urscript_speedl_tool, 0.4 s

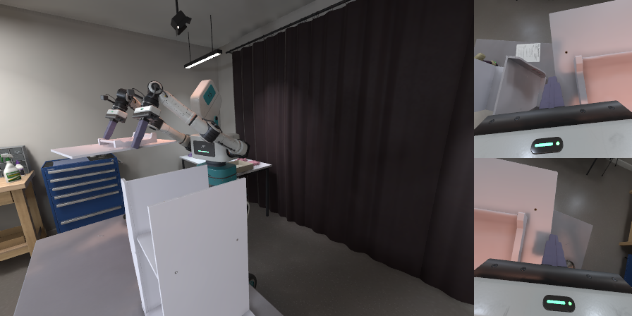R -668 111 986, -34 87 -36, -78 -5 62, 0. L -419 111 798, -25 87 -42, -81 5 58, 0. Base. Camera 703, -1 22 98, 100 3 0

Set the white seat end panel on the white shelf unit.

speedl(in_tool([0.000, 0.000, 0.000, 0.00, 0.00, 0.00]), a=5) # right
rq_move(255) # right
speedl(in_tool([0.000, 0.000, 0.000, 0.00, 0.00, 0.00]), a=5) # left
rq_move(255) # left
set_base([-0.006, 0.000, 0.006])
